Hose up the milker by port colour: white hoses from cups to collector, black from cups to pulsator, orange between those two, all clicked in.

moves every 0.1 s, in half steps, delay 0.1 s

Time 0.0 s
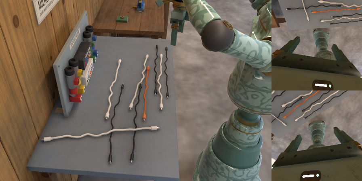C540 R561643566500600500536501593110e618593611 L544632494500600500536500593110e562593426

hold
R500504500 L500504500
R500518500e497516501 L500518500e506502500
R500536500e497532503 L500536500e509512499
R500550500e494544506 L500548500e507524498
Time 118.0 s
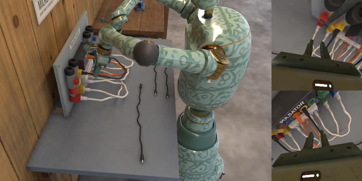C540 R467691568470593520556500583024e519622617 L455692506465593491476500597024e514625450

R581498482503556499500e495494475 L550500428499462497500e528496446
R583500482501556498500e496494474 L550500428498462499500
R583500482500558500500 L552500428498462499500
R584498480500556500500 L551500430498464499500
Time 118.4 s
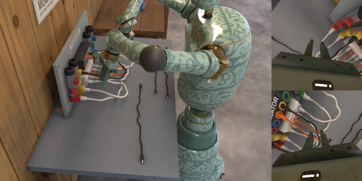C540 R484691564480593531584500554024e518621613 L465692491468593482450499587024e520624438

R577504480501552498500 L551506430499464497500
R571512482501548498500 L551512430501462498500
R559522485500542500500 L551522430500462500500
R552530487500536500500 L552532428498462499500
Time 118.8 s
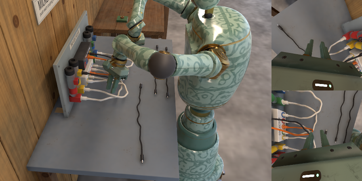C540 R500692560493593536598500519024e516623609 L476694476474593475429499570024e527625428

R541540490498526499500 L551542430499464497500
R530552493498520499500 L553550431501464498500
R520562496500514500500 L553562431500462500500
R513568498500508500500 L553568431498462499500
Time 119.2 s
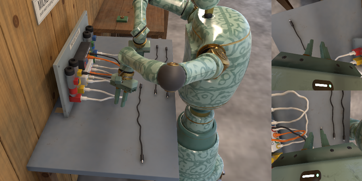C540 R508702558500593536600500500024e513632607 L487703461482594469413499549024e535632418

R511572499500504500500 L553572431498462499500
R509572499500504500500 L553572433500462500500
R509572497500506500500e494528494 L553572433500462500500e548558461
R509572497498506499500e493560496 L553570433500464500500e551558464
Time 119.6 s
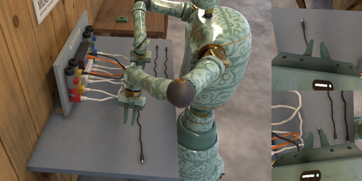C540 R509715558501593537600500497024e511640605 L497717448491593466403500526024e541639411

R509568499500504500500 L550568434500464500500e551548470
R508566500500504500500 L546564439500466500500e550544476
R506548500 L535548454500476500500
R505530497499502502500 L524530470500484500500
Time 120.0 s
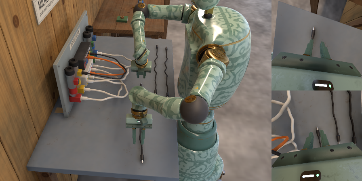C540 R511732558503593537600500492024e510653604 L508733432501594465400500497024e553651404

R503514499 L512512487
hold
hold
L500500500
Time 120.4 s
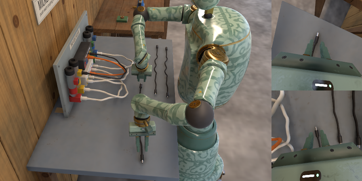C540 R512735557503593536600500492024e510654603 L511736430503594465400500492024e555652403

hold
hold
R499498502
hold
hold
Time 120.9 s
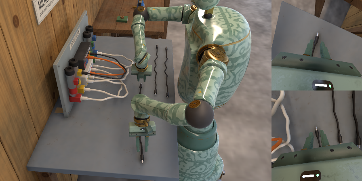C540 R511735557503593536600500492024e510654603 L511736430503594465400500493024e555652403

hold
R497510495500502500500 L501508496500502500500
R497522491 L500518492500506500500
R497530491500502500500 L500528492500506500500
R498534493498502499500 L500532494500504500500
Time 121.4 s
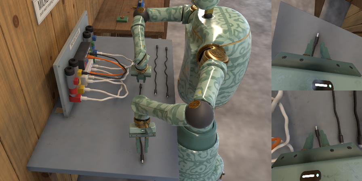C540 R511738556503593536600500491024e510657601 L511739429502594465400500495024e555653403

R499536497 L501532498
R500532500500502500500 L502530501
R500522500 L502522501
R502514501 L500514500
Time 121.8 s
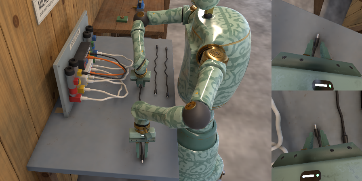C540 R510745556504593536599500489024e511662600 L511746428502593464400500496024e552655404

L499506502
R500504500 L499504502500502500500
hold
hold
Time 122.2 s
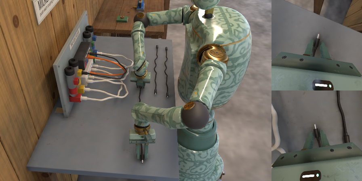C540 R510746556504593536599500489024e511662600 L511746428501593464400500497024e552655405

R502504501500500500476 L501504503500500500476
hold
L500504500
hold
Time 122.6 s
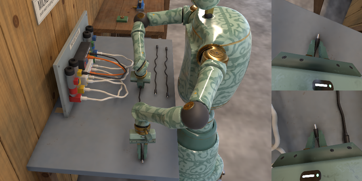C540 R511746555504593536599500489014e511662600 L511746428501593464400500496014e552655405

R499496502 L498498499
R499484502 L498486499
R491458503500494500500 L492462506502506501500
R481430507500482500500 L483432515500518500500
R465408510500472500500 L469410526500530500500
